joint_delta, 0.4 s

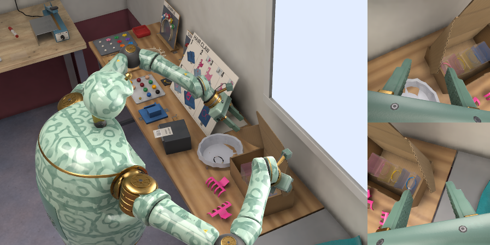R joints 83 74 -70 114 99 -73 37, 535 -322 207, 52 25 -82, 42 -91 -1, 55. L joints 111 28 -111 94 90 -37 37, 612 19 199, 47 -52 -71, -75 -67 0, 55. Torso joints 295. Base. Camera -261 -1221 1479, 35 68 -64, 85 -51 -8

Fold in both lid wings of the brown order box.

R404512479575192636627500 L368492556578043409886500 B500500500
